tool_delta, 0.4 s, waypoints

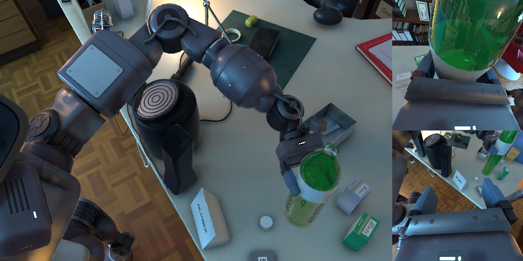R -173 596 57, 33 30 89, 93 -23 -27, 94. L 198 713 318, 26 21 -94, -96 -1 -27, 78. Camera 946, -7 83 55, 100 8 0

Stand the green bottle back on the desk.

R499500500500500500500 L461500510500501502496
